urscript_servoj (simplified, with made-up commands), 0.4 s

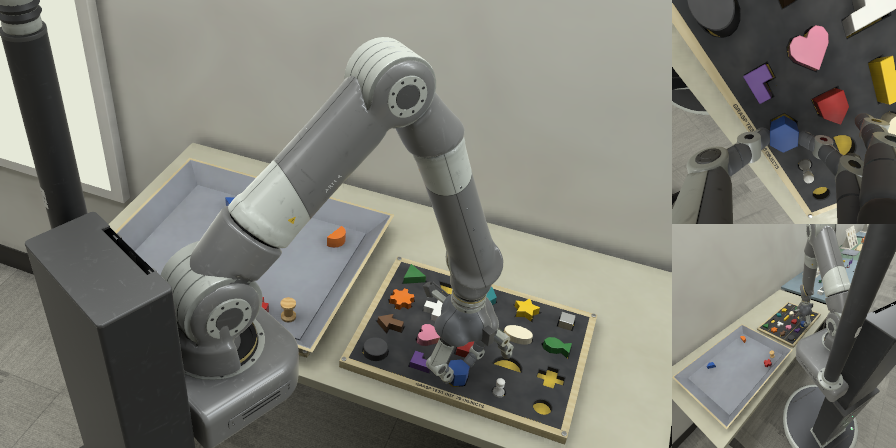R joints 10 41 -8 120 14 21 -36, 500 -138 857, 4 0 -100, 100 -8 4, 34, tips 0 -30 175, 30 100 174, 0 28 177, -30 100 174. Torso joints 839. Base. Camera -369 -734 2042, 52 57 -64, 75 -66 2
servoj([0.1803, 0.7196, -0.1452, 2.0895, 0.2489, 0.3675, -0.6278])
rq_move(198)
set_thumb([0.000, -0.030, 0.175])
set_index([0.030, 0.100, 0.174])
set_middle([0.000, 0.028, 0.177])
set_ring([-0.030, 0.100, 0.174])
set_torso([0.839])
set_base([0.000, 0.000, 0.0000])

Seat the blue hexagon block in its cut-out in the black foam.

servoj([0.1911, 0.7433, -0.1328, 2.0833, 0.2596, 0.3445, -0.6274])
rq_move(222)
set_thumb([0.000, -0.026, 0.175])
set_index([0.030, 0.101, 0.173])
set_middle([0.000, 0.022, 0.176])
set_ring([-0.030, 0.099, 0.174])
set_base([0.000, 0.000, 0.0002])
